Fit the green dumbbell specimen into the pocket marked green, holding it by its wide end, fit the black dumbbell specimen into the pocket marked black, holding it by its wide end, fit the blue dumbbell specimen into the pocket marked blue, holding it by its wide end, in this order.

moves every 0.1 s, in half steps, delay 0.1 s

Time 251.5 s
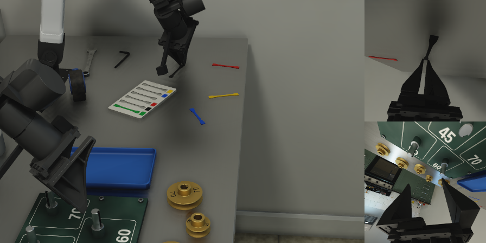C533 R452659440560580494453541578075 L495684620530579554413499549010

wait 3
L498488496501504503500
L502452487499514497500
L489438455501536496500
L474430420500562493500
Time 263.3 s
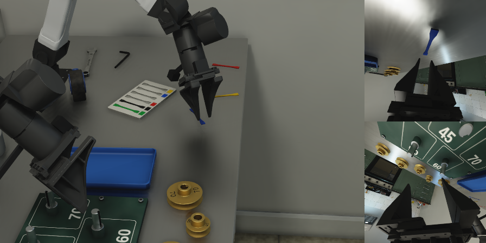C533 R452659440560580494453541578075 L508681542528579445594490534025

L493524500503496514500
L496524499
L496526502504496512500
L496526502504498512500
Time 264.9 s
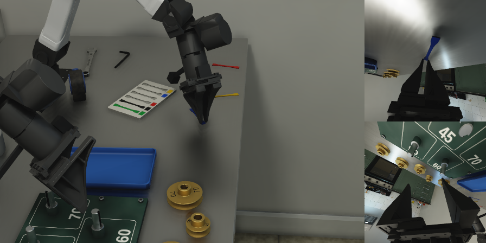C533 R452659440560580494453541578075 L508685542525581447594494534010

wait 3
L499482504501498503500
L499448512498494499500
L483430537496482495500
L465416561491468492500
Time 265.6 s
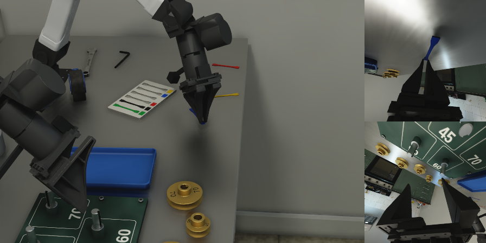C533 R452659440560580494453541578075 L507684543524581447594495535009

L446418584489456488500
L436442597488448489500
L438468601487444491500
L441486600487442494500
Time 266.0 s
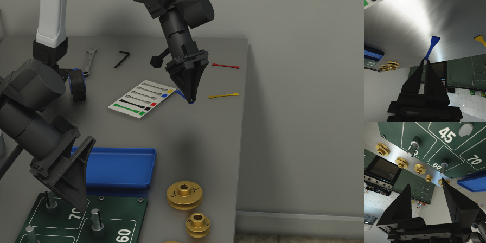C533 R452659440560580494453541578075 L500674552534578448587493548009

L442492601486440493500
L446492596485442490500
L455500583486448488500
L467512564488458489500
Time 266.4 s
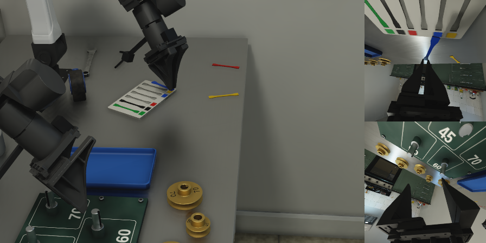C533 R452659440560580494453541578075 L489673568548576455572496569009

L482522541491470492500
L494526523
L503518509494488494500
hold
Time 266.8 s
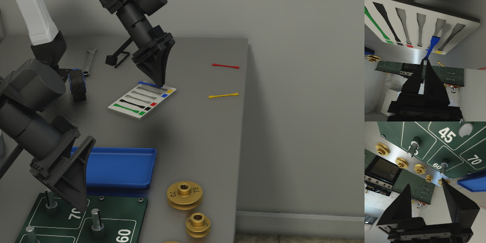C533 R452659440560580494453541578075 L483677576555573461559498581009

hold
hold
hold
hold
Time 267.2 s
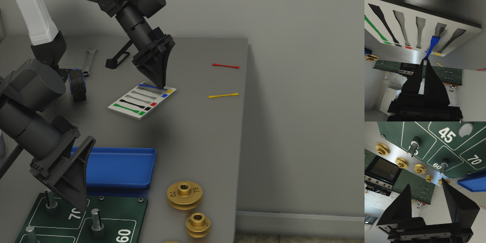C533 R452659440560580494453541578075 L484677576558572461558498582009

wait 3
L488516507501500506500
L478530507501504513500
L476536508502504516500
L474536507
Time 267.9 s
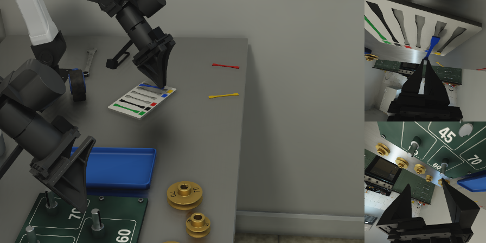C533 R452659440560580494453541578075 L484677576558571461558498582009

L475532505502504516500
hold
hold
hold
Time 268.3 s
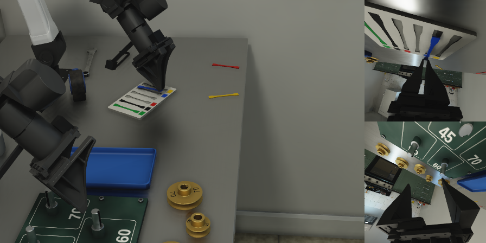C533 R452659440560580494453541578075 L483680577555574461558500581009

hold
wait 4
L492516502
L496518502500500507500
L498518506502498508500
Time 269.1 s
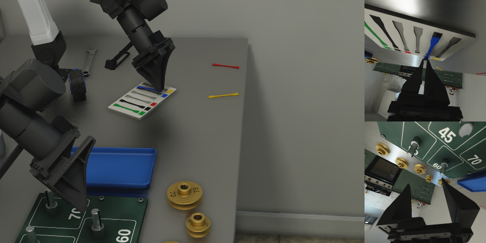C533 R452659440560580494453541578075 L482680577554574461559500581009

L499514512501496506500
L503508514
L503506514502496501500
hold
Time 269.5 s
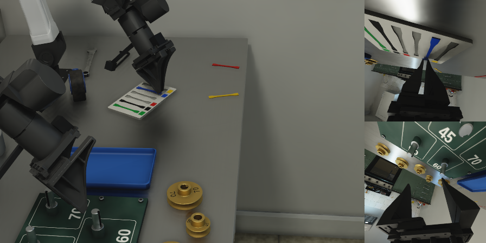C533 R452659440560580494453541578075 L482682578553576462557501582009

L501504506502498501500
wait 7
L496512502501500506500
L493516503502500508500
L492520502
L492516502500500507506
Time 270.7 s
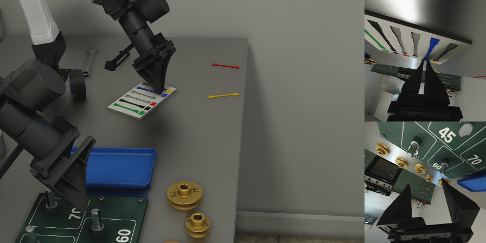C533 R452659440560580494453541578075 L482683578553576462557501582009

L500502500502500501500
L504490501501500496500
L506488502
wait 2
L506466502
L506440502499502494500
L498406506
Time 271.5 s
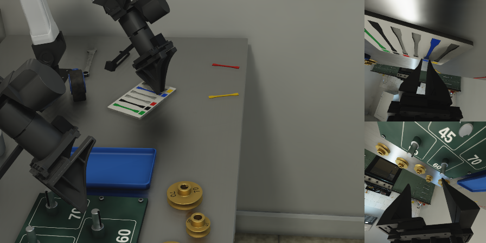C533 R452659440560580494453541578075 L482682578552576462557502582015

L493380510499502494540
L484380513499502497540
L472400513499502502540
L465432510500504507523
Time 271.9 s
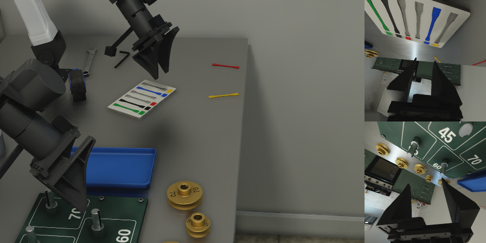C533 R452659440560580494453541578075 L484668579557573462557499582052

L461460508
hold
L479486503500502507500
hold
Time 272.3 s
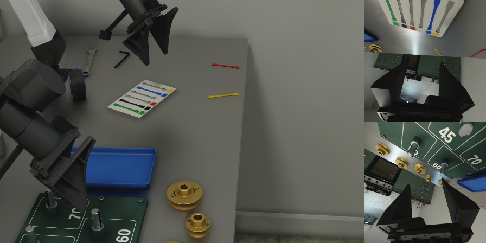C533 R452659440560580494453541578075 L481660580555574462558499582075

hold
hold
hold
hold
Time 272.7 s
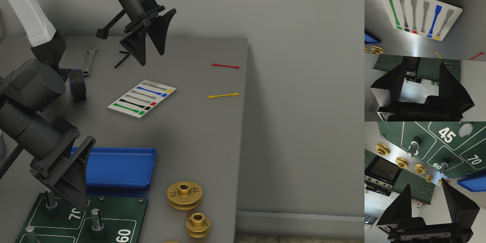C533 R452659440560580494453541578075 L479661580553576462558501582075

hold
hold
hold
hold
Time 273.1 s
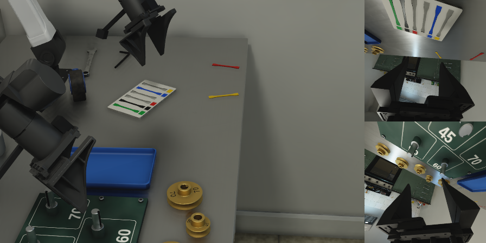C533 R452659440560580494453541578075 L479661580553576462558501582075

L503482499
hold
hold
hold
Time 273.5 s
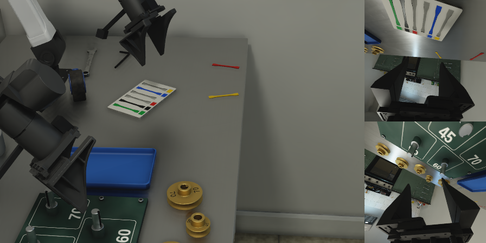C533 R452659440560580494453541578075 L479661580553576462558501582075

done
